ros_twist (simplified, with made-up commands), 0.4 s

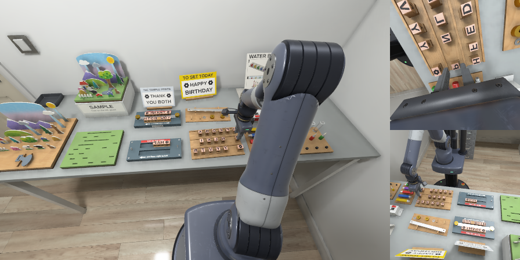R 469 -97 61, 0 0 -100, 100 3 0, 29. Base. Camera 17 148 685, 62 -5 -78, -7 -100 0

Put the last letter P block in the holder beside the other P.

twist: {linear: {x: 0.000, y: -0.001, z: -0.008}, angular: {x: 0.00, y: 0.00, z: 0.00}}
gripper: {position: 0.029}
cmd_vel: {linear: {x: 0.000, y: 0.000}, angular: {z: 0.000}}
